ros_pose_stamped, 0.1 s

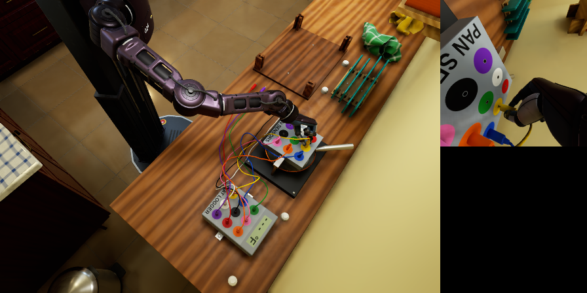R 711 -314 163, 33 -65 -68, 88 48 -4, 1, tips 14 30 104, 13 49 105, 5 38 54, -9 36 48, -18 35 43. Base. Camera 476 -764 942, -7 46 -89, 99 12 -2
pose: {position: {x: 0.7105, y: -0.3138, z: 0.1635}, orientation: {x: 0.461, y: 0.792, z: -0.217, w: 0.335}}
gripper: {position: 0.0007}
thumb: {thumb_x: 0.0140, thumb_y: 0.0301, thumb_z: 0.1041}
index: {index_x: 0.0133, index_y: 0.0491, index_z: 0.1051}
middle: {middle_x: 0.0054, middle_y: 0.0377, middle_z: 0.0539}
ring: {ring_x: -0.0089, ring_y: 0.0360, ring_z: 0.0477}
little: {little_x: -0.0184, little_y: 0.0349, little_z: 0.0432}
base: {forward: 0.0000, left: 0.0000, turn_left: 0.000}

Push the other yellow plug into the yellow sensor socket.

pose: {position: {x: 0.7106, y: -0.3142, z: 0.1576}, orientation: {x: 0.461, y: 0.793, z: -0.218, w: 0.334}}
gripper: {position: 0.0000}
thumb: {thumb_x: 0.0169, thumb_y: 0.0524, thumb_z: 0.0943}
index: {index_x: 0.0172, index_y: 0.0273, index_z: 0.0952}
middle: {middle_x: 0.0054, middle_y: 0.0377, middle_z: 0.0526}
ring: {ring_x: -0.0091, ring_y: 0.0360, ring_z: 0.0474}
little: {little_x: -0.0181, little_y: 0.0352, little_z: 0.0430}
